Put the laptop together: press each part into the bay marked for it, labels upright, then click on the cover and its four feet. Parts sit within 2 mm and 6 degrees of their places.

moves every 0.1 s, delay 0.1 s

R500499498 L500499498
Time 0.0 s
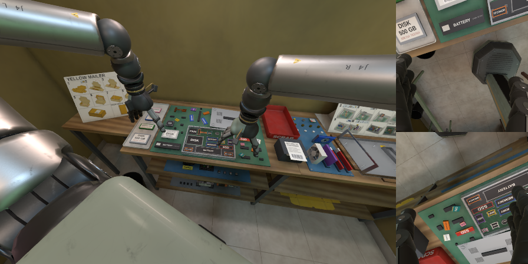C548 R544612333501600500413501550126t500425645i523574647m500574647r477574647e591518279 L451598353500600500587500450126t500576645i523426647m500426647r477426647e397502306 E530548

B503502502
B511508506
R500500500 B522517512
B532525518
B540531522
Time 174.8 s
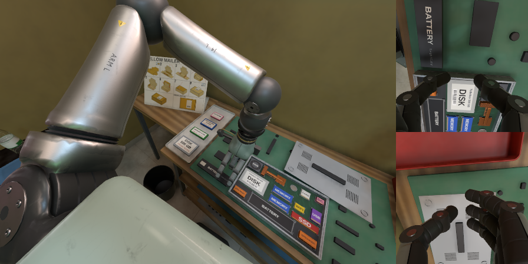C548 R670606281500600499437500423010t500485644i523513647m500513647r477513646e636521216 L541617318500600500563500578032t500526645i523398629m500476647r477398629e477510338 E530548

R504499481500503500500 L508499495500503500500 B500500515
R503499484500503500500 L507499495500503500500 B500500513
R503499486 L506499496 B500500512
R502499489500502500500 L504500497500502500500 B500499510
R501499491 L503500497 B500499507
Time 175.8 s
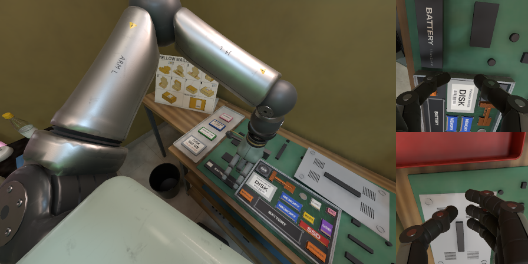C548 R673606271500600500433500426010t500485644i523513647m500513647r477513646e637523207 L546617315500600500567500574032t500526645i523398629m500476647r477398629e483511336 E530548

R499499499
hold
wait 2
E489500
E464501
E431503
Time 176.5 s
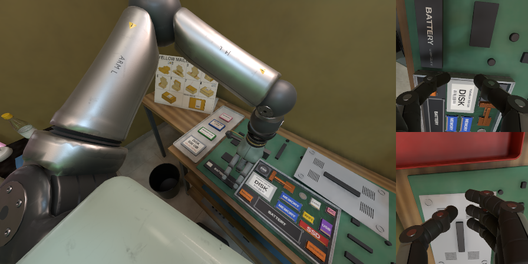C548 R672606275500600500434500425010t500485644i523513647m500513647r477513646e638523210 L544617316500600500565500576032t500526645i523398629m500476647r477398629e480511336 E529548

E399505
E375505
E365506
E369505
E388505
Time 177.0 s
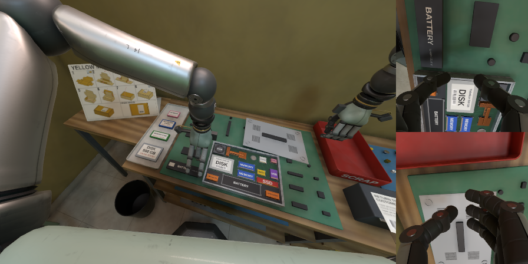C550 R621606361500600500486500401010t500485644i523513647m500513647r477513646e628522289 L492616325500600500513500599032t500526645i523398629m500476647r477398629e427510306 E495549

E419503
hold
hold
hold
hold
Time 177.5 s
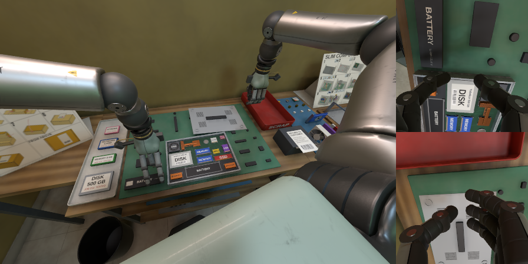C550 R570605394500600500521500402010t500485644i523513647m500513647r477513646e602522328 L461616316500600500478500597032t500526645i523398629m500476647r477398629e407510276 E475550

hold
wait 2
L498500496
L496501492
L493502486
L489504481501500500500
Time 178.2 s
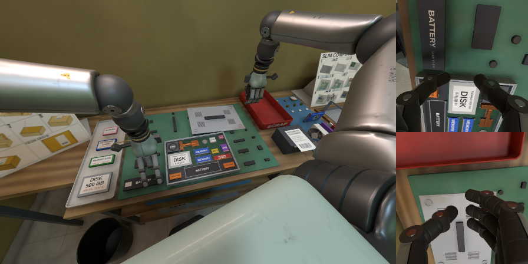C550 R569605394500600500521500402010t500485644i523513647m500513647r477513646e601522329 L459617313500600500477500597032t500526645i523398629m500476647r477398629e404510274 E475550

L485505474
L482506470501501501500
L484506472
L488504478
L492503485500500500500
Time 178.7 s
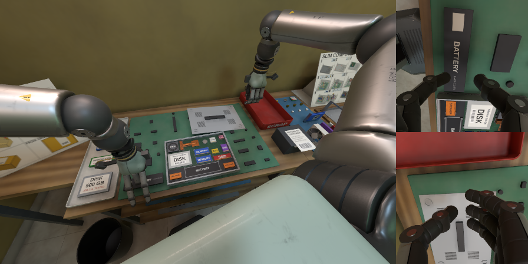C550 R570605394500600500521500402010t500485644i523513647m500513647r477513646e601522329 L451620300499600502478498598032t500526645i523398629m500476647r477398629e395511267 E475550

L494503491
L497504495
L499504497e501500502
hold
L500500499
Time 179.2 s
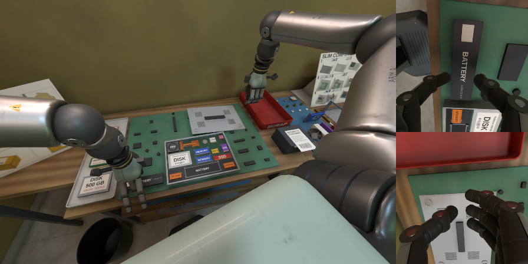C550 R569606394500600500521500402010t500485644i523513647m500513647r477513646e601522329 L450622297499600502478498598032t500526645i523398629m500476647r477398629e394512266 E475550

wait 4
L499500499
hold
hold
hold
L499504499501500500500
L499509500
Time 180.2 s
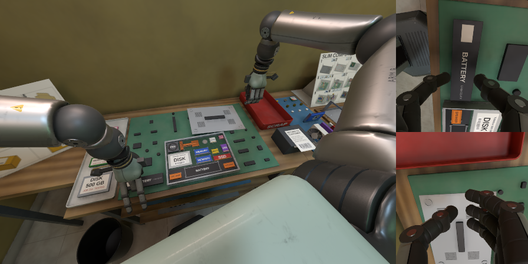C550 R569606394500600500521500402010t500485644i523513647m500513647r477513646e601522329 L449623297499600502478498598032t500526645i523398629m500476647r477398629e393512267 E475550

L500512500
L500511500
L500509500
L500507499
L500505499
